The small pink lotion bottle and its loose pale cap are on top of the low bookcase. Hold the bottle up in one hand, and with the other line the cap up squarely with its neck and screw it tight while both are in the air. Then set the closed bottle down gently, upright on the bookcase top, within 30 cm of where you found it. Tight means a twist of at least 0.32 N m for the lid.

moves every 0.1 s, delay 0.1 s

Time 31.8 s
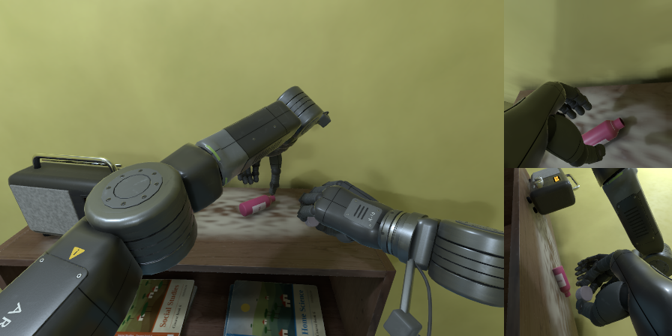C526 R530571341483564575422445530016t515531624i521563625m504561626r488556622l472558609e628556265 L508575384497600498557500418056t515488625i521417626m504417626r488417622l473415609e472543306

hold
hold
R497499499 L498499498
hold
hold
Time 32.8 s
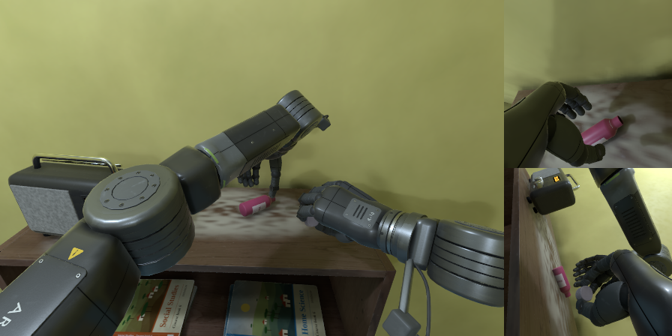C526 R529571341483564575422445529016t515531624i521563625m504561626r488556622l472558609e628556265 L508578383496600497557499418055t515488625i521417626m504418626r488418622l473417609e470544307

L498521499499500501500t500495500i500503500m500503500r500501500
Rt502512496i499491497m500494497 L498515499t500503500m500501500
Li500501500
L499502498
L499499499
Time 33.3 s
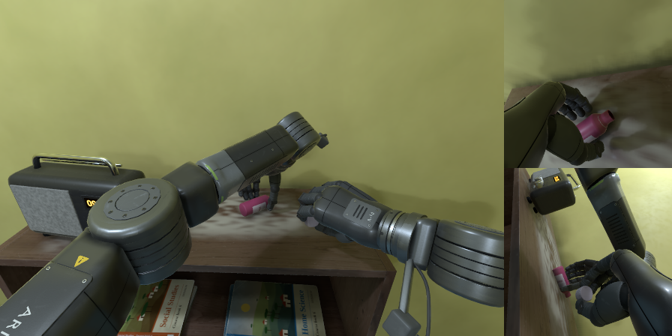C526 R529571341483564575422445530015t516531624i521563625m504560625r488556622l472558609e628556265 L508587383495600496556499417048t515485624i521421626m504421625r488420622l473418609e469549308

Lt500497500i500503500m500503500r500503500l500504500
L499499499t500495500i500505500m500505500r500505500l500506500
Li500505500r500505500l500506500
Lt500496500i500506500m500505500r500505500l500506500
Lt500496500i500506500m500505500r500505500l500506500
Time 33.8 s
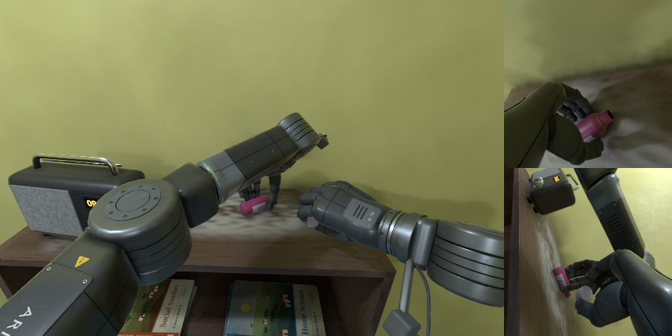C526 R529571341483564575422445530015t516530624i521563625m504560625r488556622l472558609e628556265 L508587383495600496556499417041t515482624i521425626m504425625r488424622l472424609e469549308

Li500506500r500505500l500506500
Rt500513497i500492498m501496499 Lt500496500i500506500m500505500r500505500l500505500
Lt500496500i500506500m500505500r500505500l500505500
Lt500501500i500501500r500505500l500505500
Lt500494499i500504499m500501500r500507500
